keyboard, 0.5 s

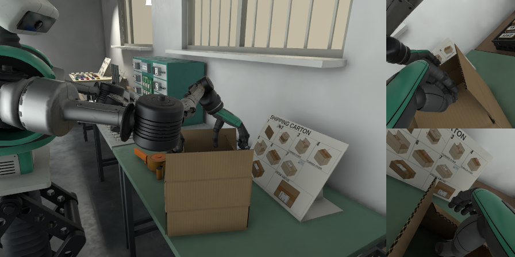R 125 330 833, -1 100 -1, 99 2 12, 71, tips 15 4 124, 21 90 125, 4 90 126, -13 90 122, -27 92 108. L -48 310 703, 42 91 5, -90 42 -13, 0, tips 15 -44 124, 22 -54 126, 4 -51 125, -12 -51 122, -28 -53 109. Base. Camera 574, 0 31 95, 100 -1 0

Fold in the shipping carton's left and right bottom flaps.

R> a34 f21 s16 q4 j2 x1 L> d10 f41 w5 k1 q4 j4
